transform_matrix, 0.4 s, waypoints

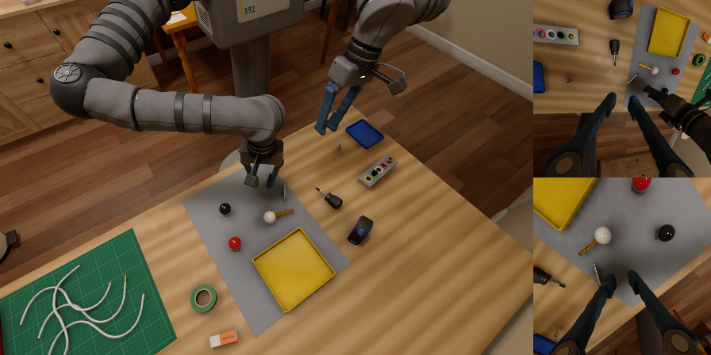R 481 -240 874, 0 0 -100, -59 -81 0, 24. L 507 -70 1030, 3 -26 -96, 2 -96 26, 24. Camera 783 -417 1475, -44 28 -86, 53 85 0
right matrix: 0.810 -0.587 0.001 0.481 -0.587 -0.810 -0.001 -0.240 0.001 0.001 -1.000 0.874; gripper: 0.024
left matrix: 0.999 0.023 0.032 0.507 0.030 -0.965 -0.262 -0.070 0.025 0.263 -0.964 1.030; gripper: 0.024

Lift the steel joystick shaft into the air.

right matrix: 0.810 -0.587 0.001 0.506 -0.587 -0.810 -0.001 -0.208 0.001 0.001 -1.000 0.849
left matrix: 0.999 0.022 0.032 0.507 0.029 -0.965 -0.262 -0.032 0.025 0.263 -0.964 1.030
